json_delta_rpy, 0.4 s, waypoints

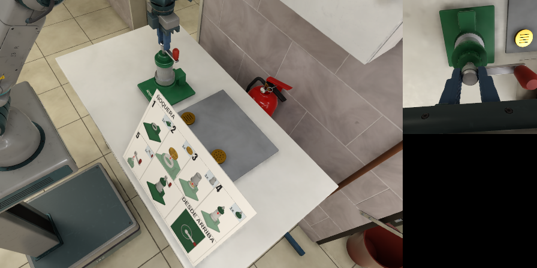R 587 36 243, 0 -1 -100, -2 -100 1, 23. Base. Camera 218 -567 841, 37 36 -85, 80 -60 9

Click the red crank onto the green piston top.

{"arm": {"position": {"x": -0.9, "y": 0.2, "z": 3.9}, "rotation": {"roll": 0.5, "pitch": 0.0, "yaw": 0.0}, "grip": 0.40}}
